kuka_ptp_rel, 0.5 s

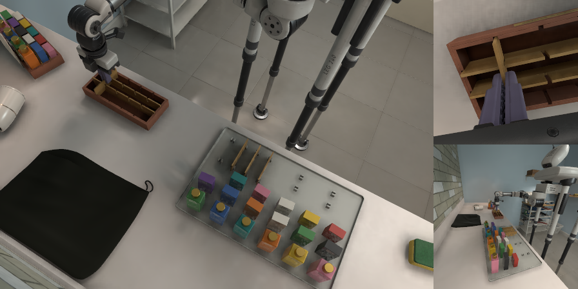R joints 88 95 -91 97 -85 88 -1, 652 -332 61, 0 0 -100, -19 98 0, 2. Torso joints 631. Base. Camera 940 339 901, -37 -28 -89, -67 74 5

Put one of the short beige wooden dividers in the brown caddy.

PTP_REL {A1 -0.05, A2 -0.90, A3 -1.08, A4 0.05, A5 -1.04, A6 -0.95, A7 -0.19}
GRIP(0.1)
